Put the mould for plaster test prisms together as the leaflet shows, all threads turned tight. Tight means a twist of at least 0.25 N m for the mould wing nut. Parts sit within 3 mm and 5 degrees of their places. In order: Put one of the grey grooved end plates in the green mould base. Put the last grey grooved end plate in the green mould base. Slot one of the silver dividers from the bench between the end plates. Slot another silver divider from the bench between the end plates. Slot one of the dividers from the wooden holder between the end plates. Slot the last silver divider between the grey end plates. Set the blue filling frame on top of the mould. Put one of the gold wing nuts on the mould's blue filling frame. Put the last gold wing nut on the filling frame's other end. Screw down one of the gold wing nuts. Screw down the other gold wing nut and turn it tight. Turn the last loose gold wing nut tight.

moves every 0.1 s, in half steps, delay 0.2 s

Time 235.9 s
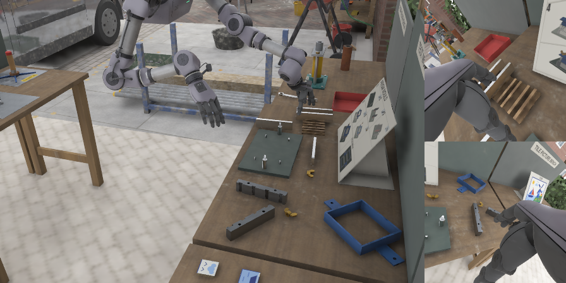C530 R494665583514599498547491412096t515488623i526605624m505606625r484606622l460602603e401642632 L595692654508599493439500421096t515512623i526395624m505394625r484394622l460398603e525611695

hold
R515494499
R538484496
R567472493
R586462491
R597458490
R601456489
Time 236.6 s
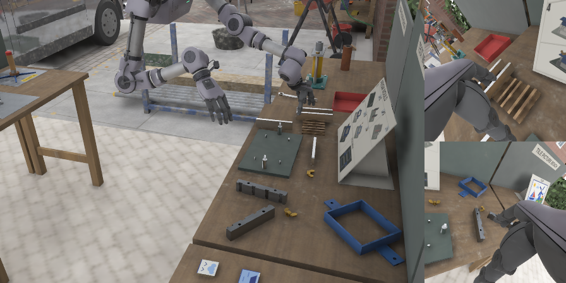C530 R503661582514599498547491412096t515488623i526605624m505606625r484606622l460602603e412647634 L594692654509599493439500421096t515512623i526395624m505394625r484394622l460398603e525611695

R601456489
R597456490
R588462492
R576468493
R548478495
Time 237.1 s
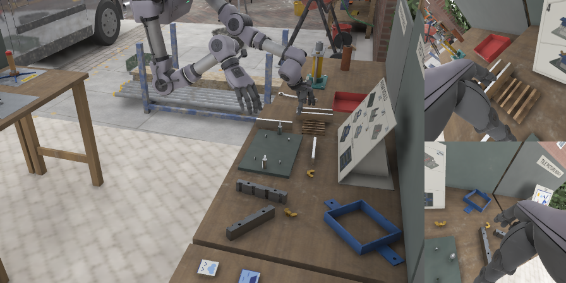C530 R528650579514599498547492412096t515488623i526605624m505606625r484606622l460602603e448650635 L595692654509599493439500421096t515512623i526395624m505394625r484394622l460398603e525611695

R521490499
hold
hold
hold
B500497498
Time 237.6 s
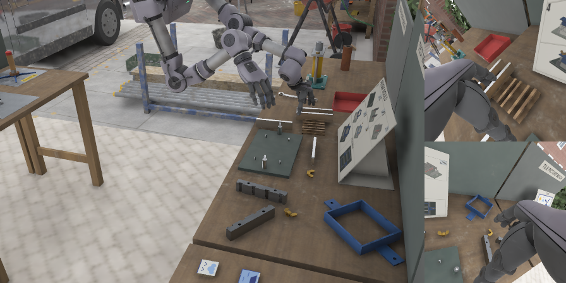C530 R537646578514599498547491412096t515488623i526605624m505606625r484606622l460602603e461647635 L594692654508599493439500421096t515512623i526395624m505394625r484394622l460398603e525611695

B500491492
B501481484
B501470476
B501461469
B501452462
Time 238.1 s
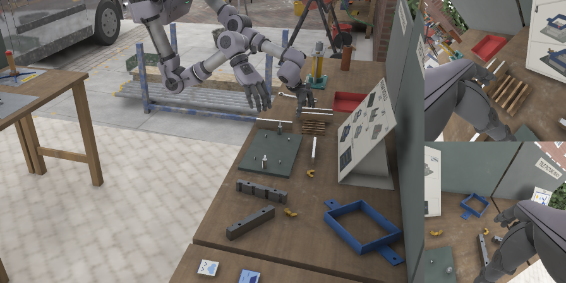C530 R533646574514599497545491411096t515488623i526605624m505606625r484606622l460602603e459647632 L593692648508599493437500422096t515512623i526395624m505394625r484394622l460398603e524611690

B501445456
B501439451
B500434447
B500430444
B500428442
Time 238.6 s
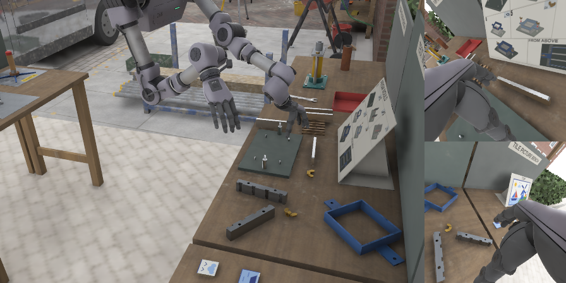C530 R502646534514599495530491405096t515488623i526605624m505606625r484606622l460602603e441647607 L573692598507599492426500433096t515512623i526395624m505394625r484394622l460398603e513611655

B500427441
B500428442
B500430444
B500433446
B500439450
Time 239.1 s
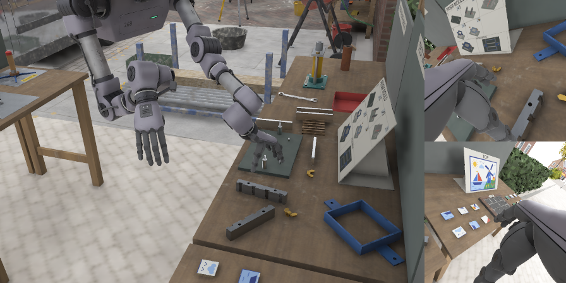C530 R454646492512599493510491401096t515488623i526605624m505606625r484606622l460602603e409647576 L536692540505599491414500450096t515512623i526395624m505394625r484394622l460398603e490611609

B501445456
B501453462
B501460467
B501469474
B501479483
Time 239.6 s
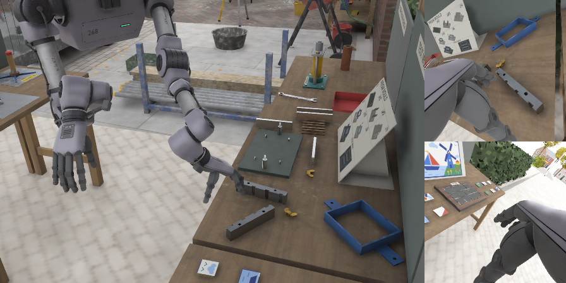C530 R410646466511599491494491401096t515488623i526605624m505606625r484606622l460602603e377647555 L498692500504599490407500464096t515512623i526395624m505394625r484394622l460398603e463611574

B500489491
hold
hold
hold
hold
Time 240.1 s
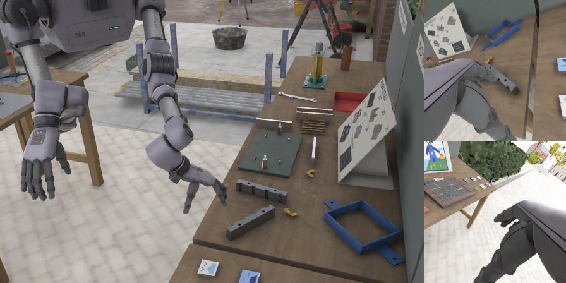C530 R397646461511599490489491401096t515488623i526605624m505606625r484606622l460602603e366647550 L487692491503599490405500468096t515512623i526395624m505394625r484394622l460398603e453611564

hold
hold
hold
L505500497499500498500
L514500493491498494500
L529498488484496488500
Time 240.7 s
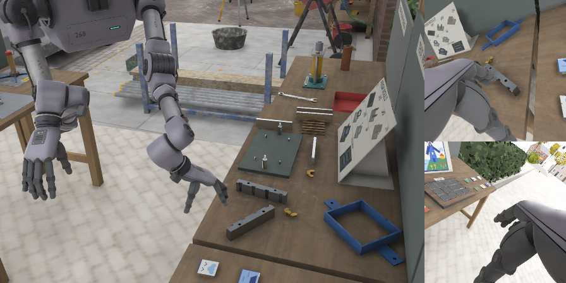C530 R397646461510599490489491401096t515488623i526605624m505606625r484606622l460602603e367647550 L488692491503599490405500468096t515512623i526395624m505394625r484394622l460398603e453611564

L540498485475494482500
L553492477466492478500
L562488471457492474500
L568480471451494470500
L573472468444498468500
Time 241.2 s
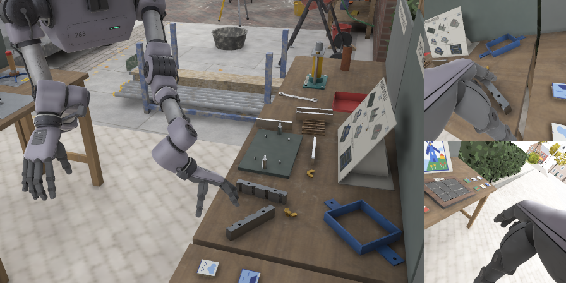C530 R397646461510599490489491401096t515488623i526605624m505606625r484606622l460602603e367647550 L498691486517594470407506463096t515512623i526395624m505394625r484394622l460398603e453613566

L571464469437504469500
L562458471433510470500
L549454476432516474500
L535450481433524480500
L519452488435532487500
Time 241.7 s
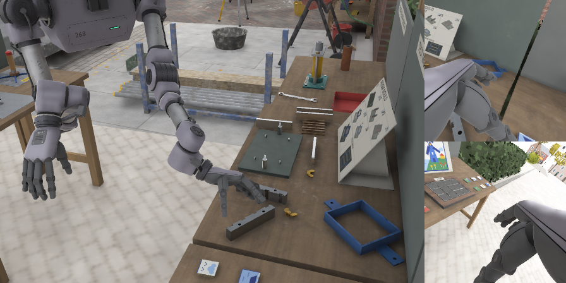C530 R397646461510599490489491401096t515488623i526605624m505606625r484606622l460602603e367647550 L515681476536560429408509462096t515512623i526395624m505394625r484394622l460398603e453622572

L500456492439540496500
L471442473445550508500
L447422455451558517500
L449424462475558500500e497512514
L470454489508554467500e501512515
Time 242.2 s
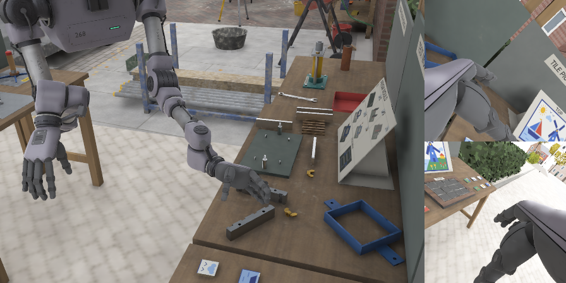C530 R397646461510599490489491401096t515488623i526605624m505606625r484606622l460602603e367647550 L514665469507512401400498493096t515512623i526395624m505394625r484394622l460398603e452631582

L487488513532548444500
L499508531541542438500
L507522539546536443500
L514532546549530448500
L524538555552524453500
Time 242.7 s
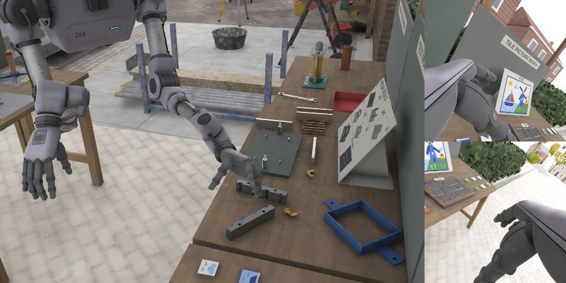C530 R397646461510599490489491401096t515488623i526605624m505606625r484606622l460602603e367647550 L507660470471532410411525538096t515512623i526395624m505394625r484394622l460398603e453635587

L531538563551518458500
L536534566549514464500
L538528564546510470500
L535522560541506475500
L530516554534502479500
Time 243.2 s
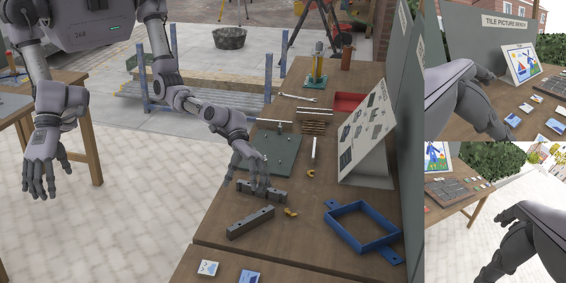C530 R397646461510599490489491401096t515488623i526605624m505606625r484606622l460602603e367647550 L514671486477577440432531566096t515512623i526395624m505394625r484394622l460398603e456637592

L528512548529500482500
L522506536522500487500
L515504522514500493500
L506502512
L501500502502500499500
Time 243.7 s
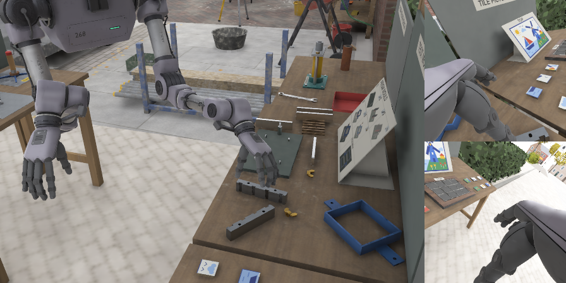C530 R397646461510599490489491401096t515488623i526605624m505606625r484606622l460602603e367647550 L522674499490592462437524574096t515512623i526395624m505394625r484394622l460398603e457639595

hold
hold
hold
L500508500t500497501i500503501m500503500r500504500l501502501
L500516500t500494501i499507501m500507500r501507500l501505503
L500522502t500490501i499510501m500510500r501510500l502507504
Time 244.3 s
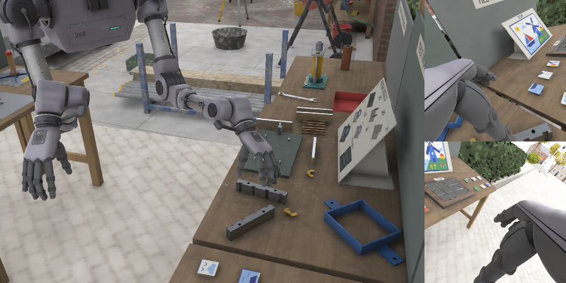C530 R397646461510599490489491401096t515488623i526605624m505606625r484606622l460602603e367647550 L523675500491593464438523575096t515512623i526395624m505394625r484394622l460398603e457639595

L500520502t500489500i499510500m500511500r501510500l501506503
L500512500t500489500i499509500m500511500r501510500l501507503
L500504500t500489500i499510500m500511500r501511500l502507503
Lt500489500i499511500m500511500r501511500l502509502
Lt500489500i499510500m500511500r501511500l502510501
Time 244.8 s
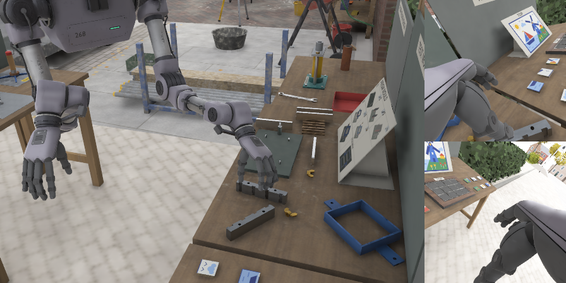C530 R397646461510599490489491401096t515488623i526605624m505606625r484606622l460602603e367647550 L522679500491593464438523575076t515499624i525408626m505407625r485407622l462407607e457639595

Lt500489500i499510500m500511500r501510500l502510500
Lt500493500i500503500m500502500r500505500
Lt500502500i500501500m500501500r500501500l500499500
Lt500501500i500502500m500502500r500502500l500501500
Lt500498500m500501500l501503500
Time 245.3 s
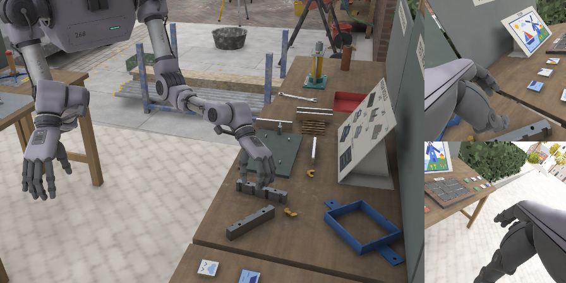C530 R397646461510599490489491401096t515488623i526605624m505606625r484606622l460602603e367647550 L522679500491593464438523575045t515483624i523423626m505423625r487423622l465421609e457639595

Lt501484498i499508499m500504499
Lt500499500i500501500m500501500l500500499
Lt500501500l500501500
Lt499506501
Li500499500l500501500
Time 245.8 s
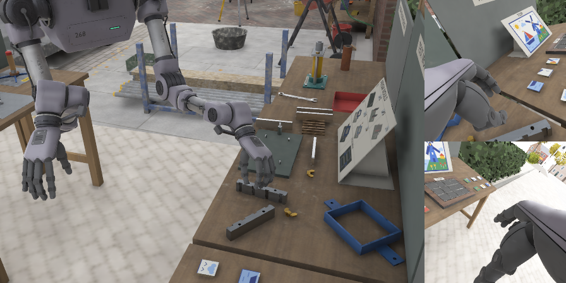C530 R397646461510599490489491401096t515488623i526605624m505606625r484606622l460602603e367647550 L522679500491593464438523575037t516478624i523427625m505425625r487424622l466423609e457639595

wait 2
R500504500 L500504500
R500516500e500514500 L500516500e500514500
R500532500e500532500 L500532500e500532500
R500546500e500544502 L500546500e500544500
R500554500e497546505 L500554500e500544500
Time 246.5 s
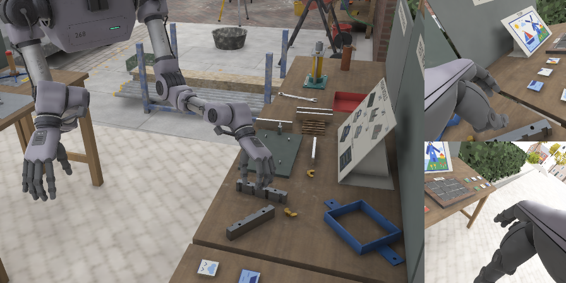C530 R397647461510599490489491401096t515488623i526605624m505606625r484606622l460602603e367648551 L523680500491593464438523575042t515482625i523425626m505424625r487424622l466424609e457639595

R500550500e497544503 L500550500e500544500
R500546502e498544501 L500544500e500544502
R500542500e500544500 L500542500e500544500
R500544500e500544500 L500544500e500544500
R500540500e500542498 L500542500e500544500
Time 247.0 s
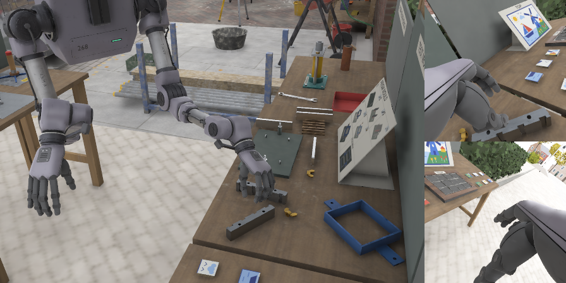C530 R397659461510599490489491401096t515488623i526605624m505606625r484606622l460602603e366659551 L522691500491593464438523575042t515482625i523425626m505424625r487424622l466424609e457651595

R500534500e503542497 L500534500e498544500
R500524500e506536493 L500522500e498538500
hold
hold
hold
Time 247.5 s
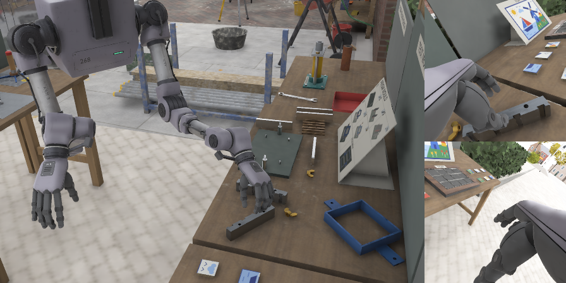C530 R397669461510599490489491401096t515488623i526605624m505606625r484606622l460602603e367670551 L522701500491593464438523575042t515482625i523425626m505424625r487424622l466424609e457662595

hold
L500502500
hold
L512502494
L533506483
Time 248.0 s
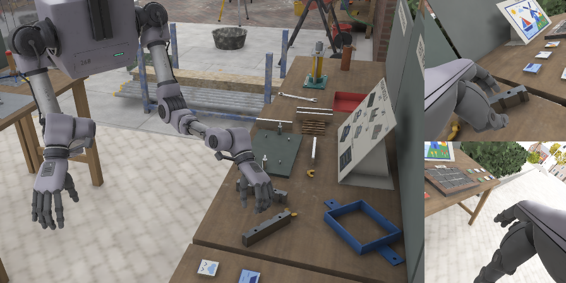C530 R397669461510599490489491401096t515488623i526605624m505606625r484606622l460602603e367670550 L522702500491593464438523575042t515482625i523425626m505424625r487424622l466424609e457662595

L549512474
L551524475
L535538481
L518552492
L505552497
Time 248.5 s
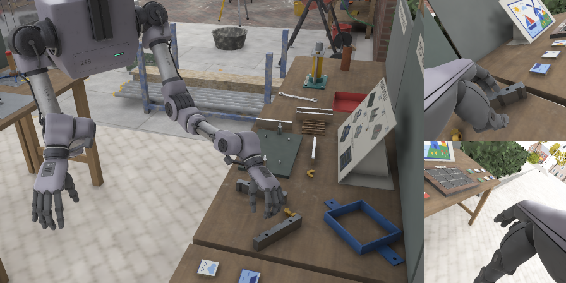C530 R398669461510599490489491401096t515488623i526605624m505606625r484606622l460602603e367670550 L530704496491593464438523575042t515482625i523425626m505424625r487424622l466424609e465657590

L500546500
L495544503t500498500i500502500m500499502r500499501l500502500
L492542508503500505500t500494500i499506500m500500503r500500502l501506500
Lm500500503r500499503
Lt500494500i499506500m500499504r500499503l501505500
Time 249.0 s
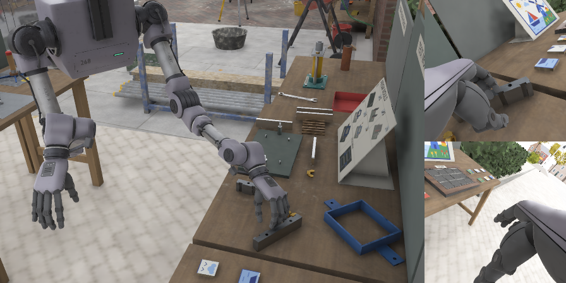C530 R398669461510599490489491401096t515488623i526605624m505606625r484606622l460602603e367670551 L534711493494592462438527574038t515482625i523425626m505432622r487433618l466424609e469653587

L488538509t500495500i499506500m500498504r500500502l501505500
Lt500495500i499507500m500499504r500501502l501505500
Lt500494500i499507500r500501502l501504500
Lt500494499i499508499m500499503r500502502l501504500
Lt500495500i499509499m500501502r500503501l501504500
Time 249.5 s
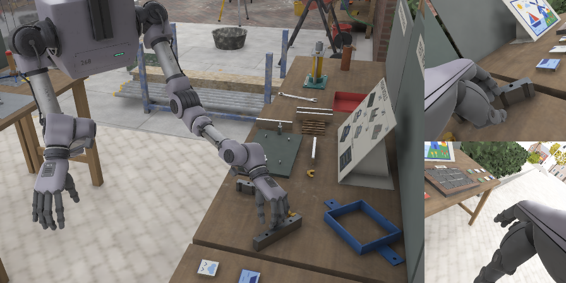C530 R398669461511599490489491401096t515488623i526605624m505606625r484606622l460602603e367670550 L535711493495592460438528573024t515473625i522431626m505438622r488438620l468433609e469653587

Lt500495500i499510499m500502502r500504500l501504500
Lm500502502r500505500l501504500
Lt500495500i499509499m500503501r500505500l501504500
Lt500495500i499510499m500504501r500505500l501504500
Lt500495500i499511499m500505501r500504500l501504500
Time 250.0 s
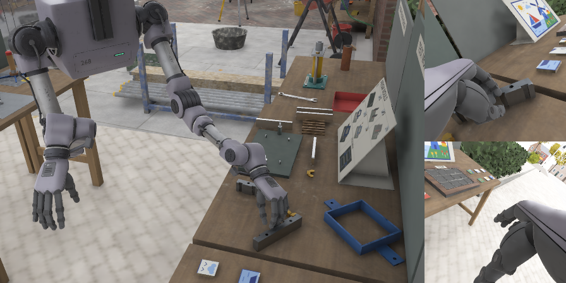C530 R398669461511599490489491401096t515488623i526605624m505606625r484606622l460602603e367670550 L535711493494591460438528573013t515466625i522433627m505442625r488443621l469439609e470653587

Lt500495500i499512498m500505500l501504500
Lt500495500i499513498m500504500l501504500
Li499514498l501504500
Li499514498
Lt501493497i499513496m500503498
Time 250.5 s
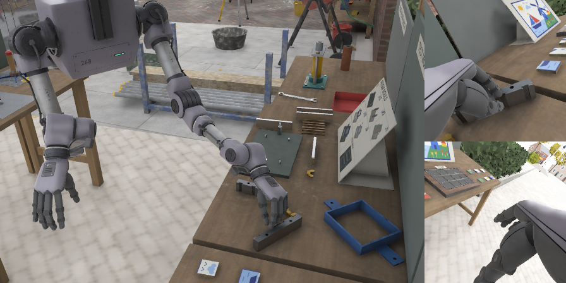C530 R398669461511599490489491401096t515488623i526605624m505606625r484606622l460602603e367670550 L535711492494591459438528573002t515459625i522435628m505448626r489449622l470445609e470653587

Lt500494498i499514496
Lt502483493i498520493m500506497
Lt502478490i498524491m500507496
Lt501485493i498520493m500506497
Lt499501499i499513495m500497499r500494501l499494501
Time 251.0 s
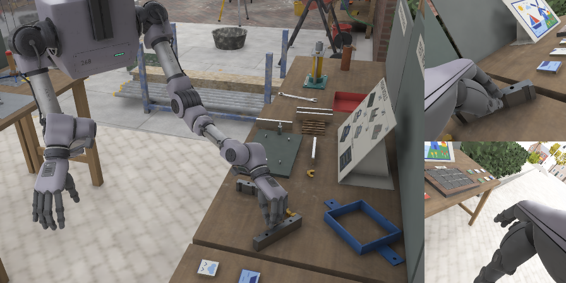C530 R398669460511599490489491401096t515488623i526605624m505606625r484606622l460602603e367670550 L535711492494591459438528573000t516453623i522437628m505449625r489449622l471448609e470653587

Lt498522504i501495499m500487501r499485501l497483502
Lt498535505i501488499m500475503r498475500l495474500
Lt499532505i501485498m500474502r498478501
Lt499524501i501486498m500480501r498482500
Li501491498m500484500r499486500l498492499
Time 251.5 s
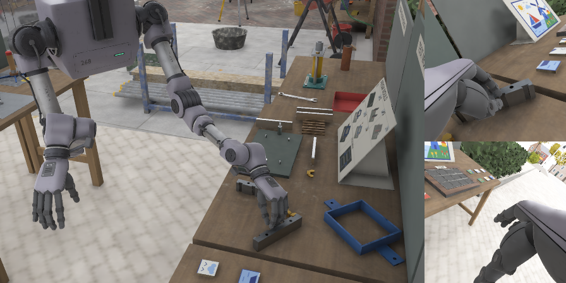C530 R398669461511599490489491401096t515488623i526605624m505606625r484606622l460602603e367670550 L535711493493591460438528573011t516462624i522431627m505440625r488439621l468433611e470653587

Lm500486500r499487499l499497500
Li500501500m500488501r499488500l500499500
Li500505500m500489501r499490500
L493520503i499509501
L493502503i499512501m500492502
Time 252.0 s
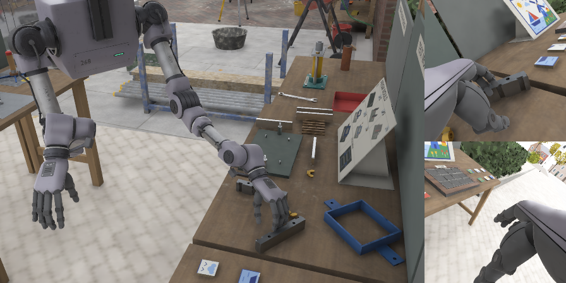C530 R398669461510599490489491401096t515488623i526605624m505606625r484606622l460602603e367670550 L534713494494592460437527573054t515486625i524411624m505421624r486420621l465419609e469653588

L493478503t500498500i499507502m500495502r500497501l500501500
L497450505505502505500t500496500i499507501m500503501r500504501l501504500
L506430508i500504501r501509501
L515442522499500504500r501506500
L521464534497500505500i500505500m500505500r500505500
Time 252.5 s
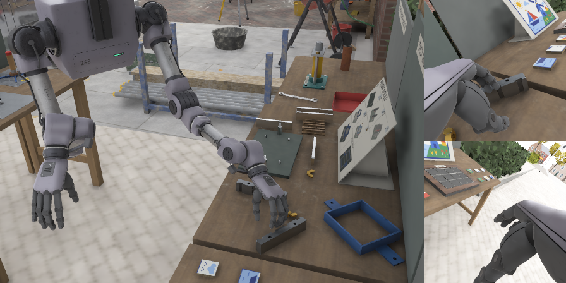C530 R397669461510599490489491401096t515488623i526605624m505606625r484606622l460602603e367671550 L533709495491592463437524574053t515485625i524418625m505415626r486414621l465421609e468655589

L527492543496500507500t500498500i500501500m500501500r500504500
L531508544494502507500t501491498i500504499m500503499
L521512532t500499500i500502500m500502500
L509506514497500503500t500502500
hold
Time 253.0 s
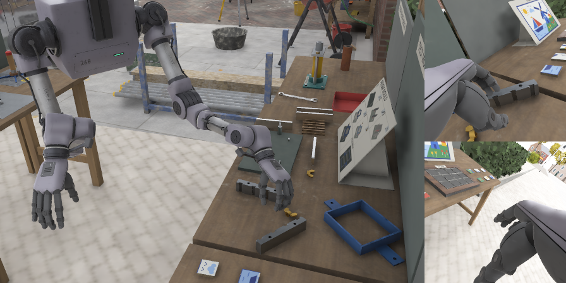C530 R397669461510599490489491401096t515488623i526605624m505606625r484606622l460602603e367670550 L538701503487591460437523574042t515480624i523423626m505422625r487424622l466424609e472658596

L500500498m500501500
hold
hold
B503499500
B514495500
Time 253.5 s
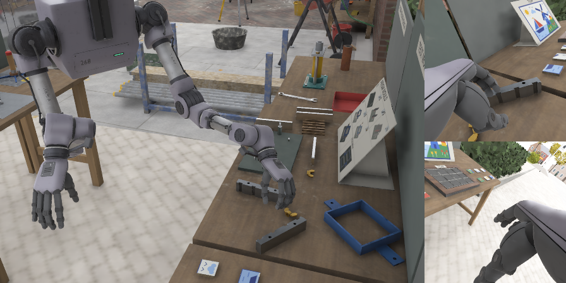C530 R397669461510599490489491401096t515488623i526605624m505606625r484606622l460602603e367670550 L540702505486590459436523573042t515482624i523425626m505424625r487424622l466424609e473658598

B529490499
B539486498
B537486498
B525490499
hold
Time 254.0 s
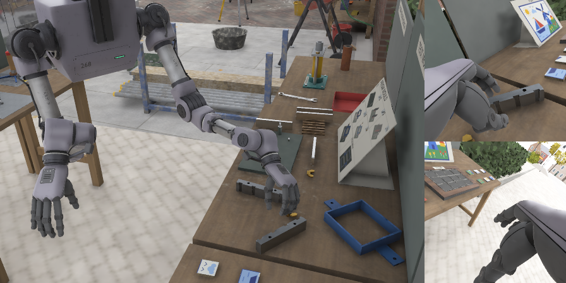C530 R400669451510599490489491401096t515488623i526605624m505606625r484606622l460602603e370670541 L542702494486590459436523574042t515482624i523425626m505425625r487424622l466424609e476658588

hold
hold
hold
hold
hold
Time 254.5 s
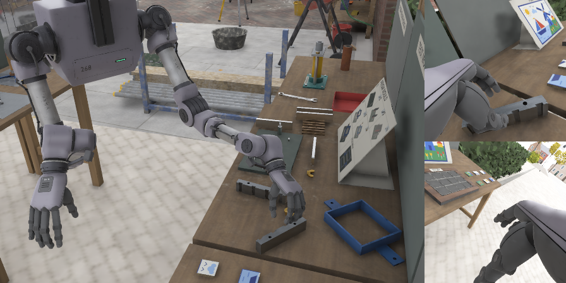C530 R401670445510599490489491401096t515488623i526605624m505606625r484606622l460602603e371670534 L544702488485590459437523574042t515482624i523425626m505425625r487424622l466424609e478658581

hold
L504518491500504500500
L508538481502508500500
L508550485
L503552495
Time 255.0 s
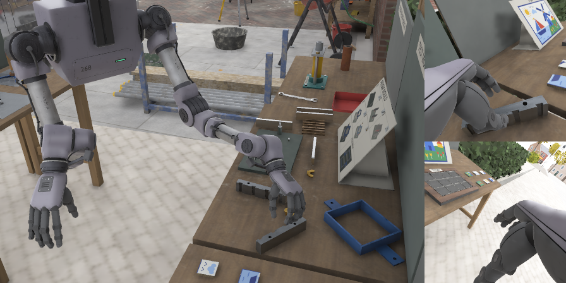C530 R401669445510599490489491401096t515488623i526605624m505606625r484606622l460602603e371670534 L544703487485590459437523574042t515482624i523425626m505425625r487424622l466424609e478657581

L498550501
L500536502
L500520500
hold
hold
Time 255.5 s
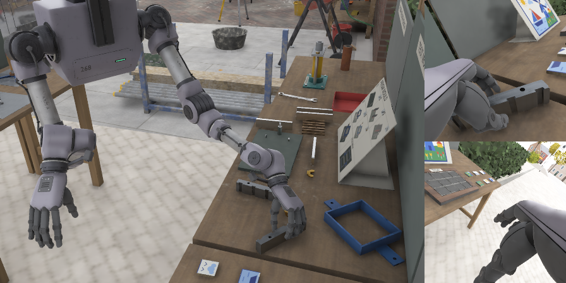C530 R401669445510599490489491401096t515488623i526605624m505606625r484606622l460602603e371670534 L545714485484590461439522576042t515482624i523425626m505425625r487424622l466424609e483652576

Lt500498500i500503500m500502500r500502500l500502500
Lt500495500i499506500m500505500r500505500l501505500
hold
Lt500495500i499506500m500505500r500505500l501505500
Lt500496500i499506500m500505500r500505500l501505500
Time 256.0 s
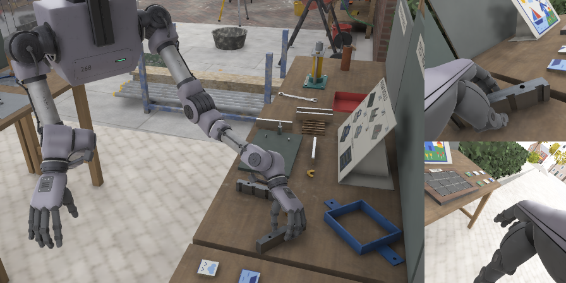C530 R402669445510599490489491401096t515488623i526605624m505606625r484606622l460602603e371670534 L545716485484590461439522576036t515479624i523429626m505428625r487428622l466427609e483652576

Lt500496500i499506500m500505500r500505500l501505500
Lt500496500i499507500m500505500r500505500l501505500
Lt500495500i499507500m500505500r500505500l500501500
L500500500t500495500i500501499m500505500r500505500l500499500
Lt500500499m500505500r500503500
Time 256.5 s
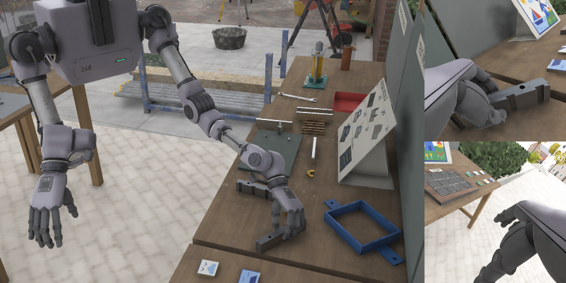C530 R402669445510599490489491401096t515488623i526605624m505606625r484606622l460602603e371670534 L545716485484590460439522576022t515473625i522437626m505435625r488435622l468433609e483652576

Lt501493498i499508498m500501499l500501500
Lt502480494i499515496m500504498r500504499
Lt503469489i498520494m500507496r500505498
Lt504467487i498521492m500508496r500506498l500502500
Lm500509496
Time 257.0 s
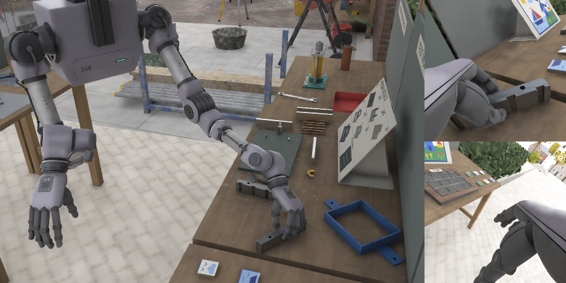C530 R402669445510599490489491401096t515488623i526605624m505606625r484606622l460602603e371670534 L545716485484590461439522576018t515471624i522439626m505437625r488437622l468433609e483651575

Ll500503500
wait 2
L500490500
L500476502500500500500
L502460511500504498500l500503499
L507444522499506498500
L512432546498512500500
L508440570500518502500
